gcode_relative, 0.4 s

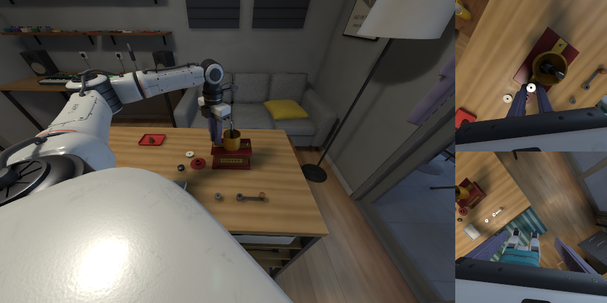R 370 -40 435, 0 0 -100, 0 -100 0, 128. L 433 462 121, 0 0 -100, -1 -100 0, 24. Base. Head 47 42. Camera 127 61 507, 51 54 -67, 73 -68 0

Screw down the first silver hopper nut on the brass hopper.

T2 G91 G1 X0.0 Y0.1 Z-0.3 A0.0 B0.0 C-51.2 S0.5
